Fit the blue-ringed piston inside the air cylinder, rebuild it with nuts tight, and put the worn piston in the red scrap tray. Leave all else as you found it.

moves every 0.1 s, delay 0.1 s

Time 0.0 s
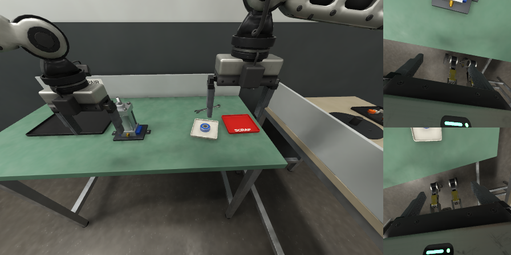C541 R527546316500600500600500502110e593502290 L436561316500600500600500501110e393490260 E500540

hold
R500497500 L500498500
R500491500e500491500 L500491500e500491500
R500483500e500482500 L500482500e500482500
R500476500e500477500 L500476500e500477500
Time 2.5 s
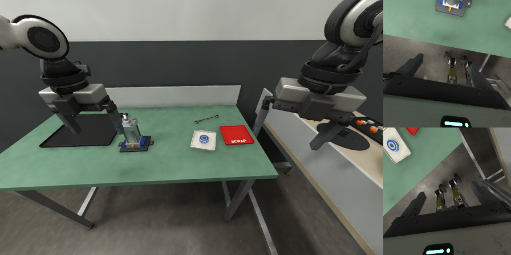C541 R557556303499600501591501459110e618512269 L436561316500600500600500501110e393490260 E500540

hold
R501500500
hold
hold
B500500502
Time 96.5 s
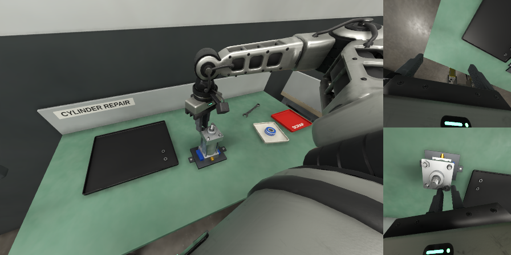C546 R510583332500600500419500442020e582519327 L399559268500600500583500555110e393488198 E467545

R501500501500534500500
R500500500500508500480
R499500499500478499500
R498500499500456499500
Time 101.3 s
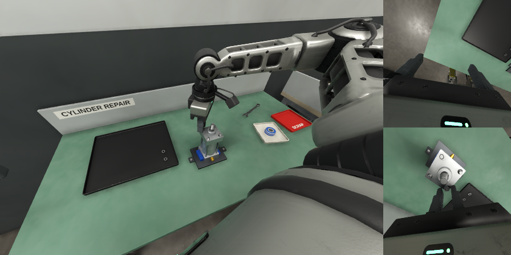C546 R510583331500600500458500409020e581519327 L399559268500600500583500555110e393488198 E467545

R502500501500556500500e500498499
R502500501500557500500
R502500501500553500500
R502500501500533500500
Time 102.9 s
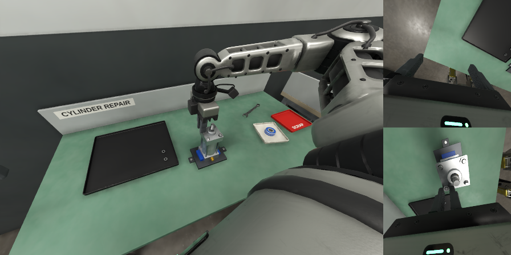C546 R509583330500600500533500406014e581520327 L399560268500600500583500555110e393488198 E467545

R501500501501492500510
R500500502500522500507e498497500
R499500502500544500500
R499500502500554500500
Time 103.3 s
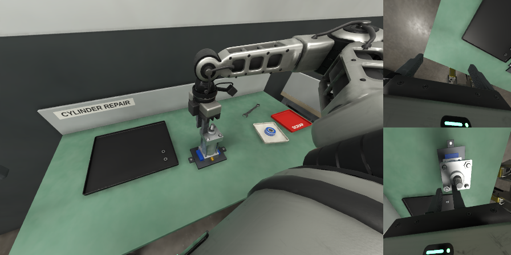C546 R509583330500600500539500408021e581520327 L399560268500600500583500555110e393488198 E467545

R500500503500556500500e498498500
R501500503500557500500
R501500502500557500500
R501500502500557500500e501498499
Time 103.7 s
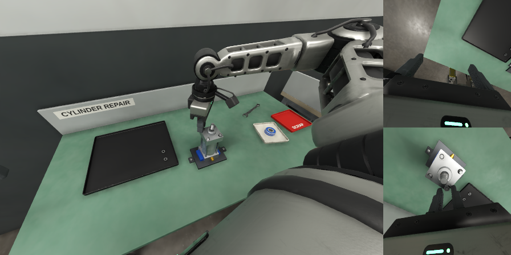C546 R509583331500600500468500405021e581519327 L399560268500600500583500555110e393488198 E467545

R502500502500556500500
R502500501500556500500
R502500500500553500479
R501500500500533499500e500497500
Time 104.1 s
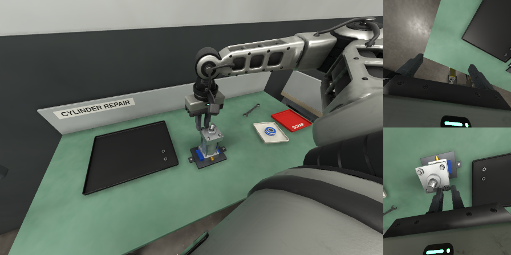C546 R510583332500600500405500470018e582519327 L399559268500600500583500555110e393488198 E467545

R500500500500512499500
R500500500500502500500
hold
hold
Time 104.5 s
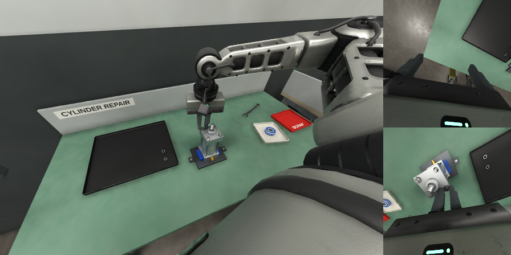C546 R511583332500600500401500489014e582518327 L399559268500600500583500555110e393488198 E467545

R499500500500476500500
R498500499500453500500
R498500499500445500500e498499501
R498500498500444500500
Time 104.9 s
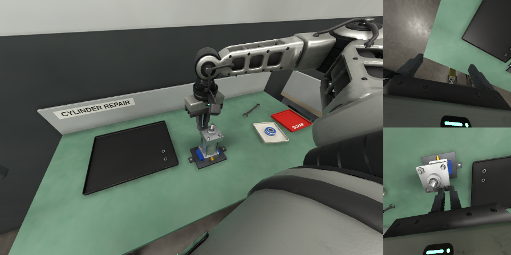C546 R510583332500600500415500448014e582519327 L399559268500600500583500555110e393488198 E467545

R498500498500443500500
R499500498500444500500
R500500498500444500500e499500500
R500500498500444500500
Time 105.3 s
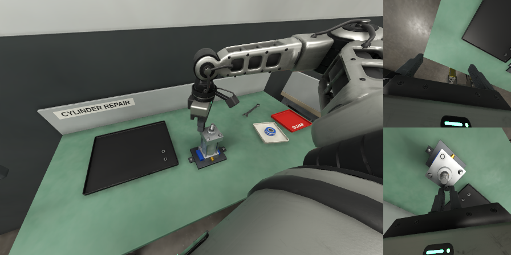C546 R509583331500600500481500402014e581520327 L399560268500600500583500555110e393488198 E467545

R501500498500443500500
R501500498500447500500
R501500499500467500500e502498499
R500500500500492500510
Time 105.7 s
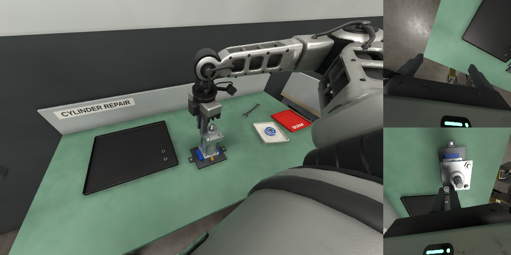C546 R510583330500600500550500414013e581520327 L399559268500600500583500555110e393488198 E467545

R499500501500521500508
R499500502500544500500
R500500503500555500500
R500500503500556500500e499498500
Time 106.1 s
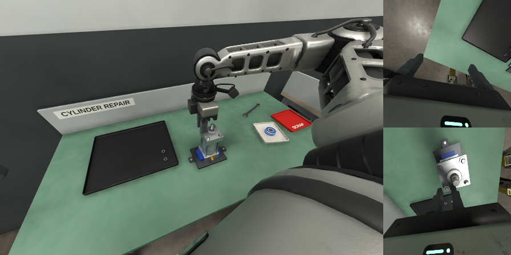C546 R509583330500600500530500405020e581519327 L399559268500600500583500555110e393488198 E467545

R500500502500556500500
R501499502500557500500
R502500502500557500500e501498499
R502500502500556500500
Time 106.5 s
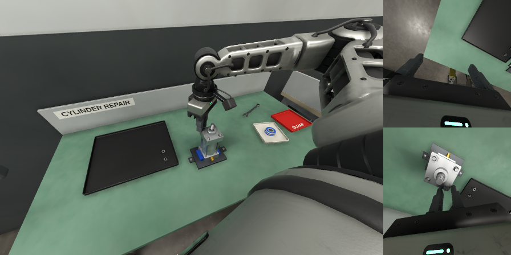C546 R510583331500600500449500414020e581519327 L399559268500600500583500555110e393488198 E467545

R502500501500556500500
R502500501500553500500
R501500500500533499500
R500500500500508499480
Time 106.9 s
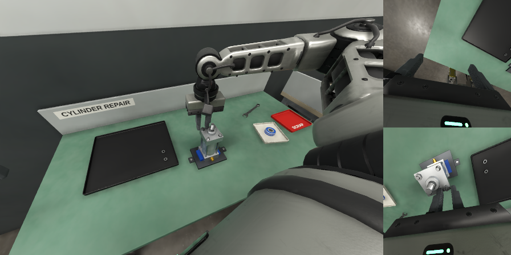C546 R510583332500600500401500485020e582519327 L399560268500600500583500555110e393488198 E467545

R499500499500479500500e499497500
R498500499500456501500
R498500499500445500500
R498500498500444500500
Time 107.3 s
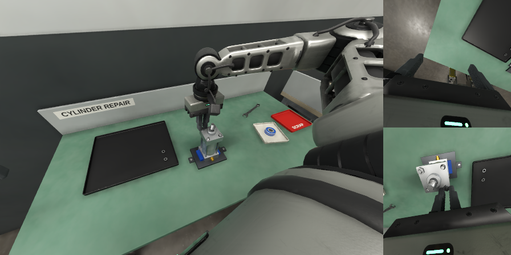C546 R510583332500600500415500448012e581519327 L399560268500600500583500555110e393488198 E467545

R499500498500444500500e499499500
R499500498500443500500
R500500498500443500500
R500500498500444500500
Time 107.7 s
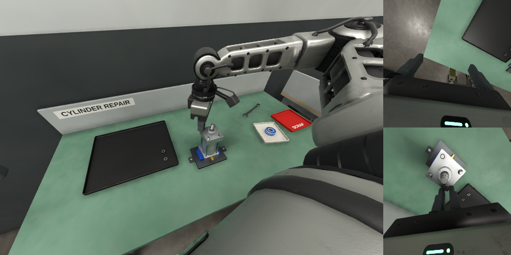C546 R509583331500600500482500402012e581519327 L399559268500600500583500555110e393488198 E467545

R501500498500444500500e502498499
R501500498500447500500
R501500499500467500500
R500500501500492500510
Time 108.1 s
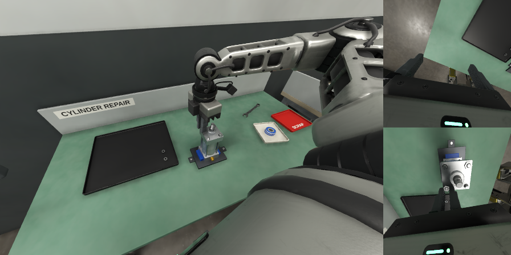C546 R509583330500600500556500417012e581519327 L399559268500600500583500555110e393488198 E467545

R500500502500521500508
R500500502500544500500
R500500502500555500500
R499500502500556500500e500496500
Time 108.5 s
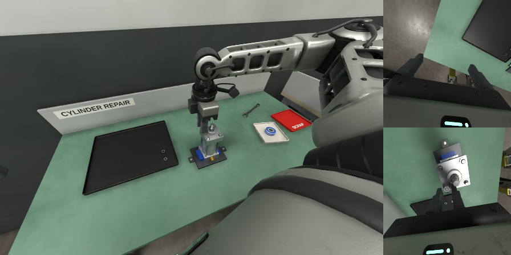C546 R510583331500600500520500402022e581519327 L399559268500600500583500555110e393488198 E467545

R500500503500556500500
R501500503500557500500
R501500502500557500500
R502500501500556500500e500497499
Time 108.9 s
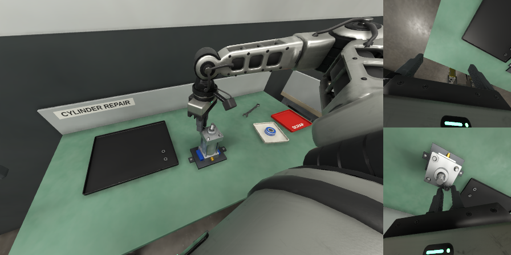C546 R510583332500600500440500420020e581519327 L399559268500600500583500555110e393488198 E467545

R502500501500556500500
R502500500500553500500
R501500500500533500500
R500500500500508500480
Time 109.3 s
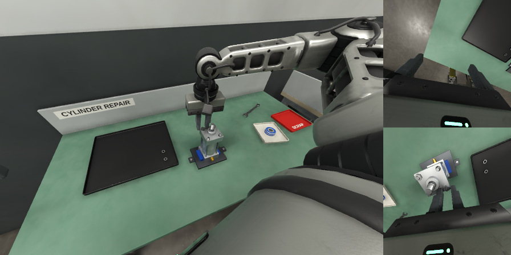C546 R510583332500600500401500485020e582519327 L399559268500600500583500555110e393488198 E467545

R499500500500479500500
R498500499500456500500
R498500499500445500500e497498501
R498500499500443500500
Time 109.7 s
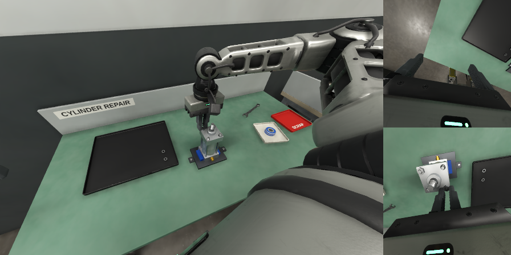C546 R510583332500600500410500457012e582519327 L399559268500600500583500555110e393488198 E467545

R498500498500444500500
R499500498500444500500
R499500498500444500500e500500500
R500500498500444500500
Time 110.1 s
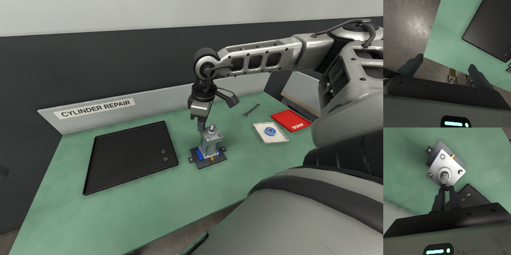C546 R509583331500600500481500402012e581519327 L399560268500600500583500555110e393488198 E467545

R500500498500443500500
R501500498500447500510
R501500499500467500508e503499499
R500500500500488500500
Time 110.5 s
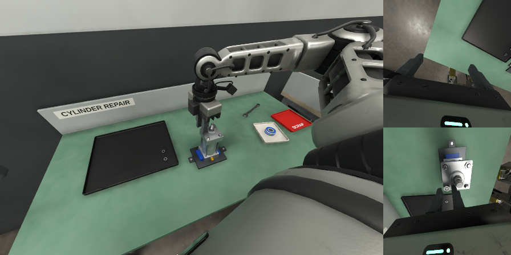C546 R510583330500600501556501417022e581520327 L399559268500600500583500555110e393488198 E467545

hold
R500500500
hold
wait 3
R500500501499523500500
